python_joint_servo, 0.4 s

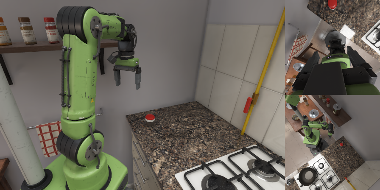R joints 9 7 16 97 8 76 -1, 350 21 1254, 0 0 -100, 0 -100 0, 94. Torso joints 315. Camera -227 -310 1518, 82 37 -43, 40 -91 0
arm.servo_j([0.157, 0.122, 0.278, 1.695, 0.139, 1.327, -0.016])
arm.gripper.move(0.094)
torso.move(0.315)

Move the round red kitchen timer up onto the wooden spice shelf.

arm.servo_j([0.168, 0.131, 0.280, 1.761, 0.118, 1.194, -0.003])
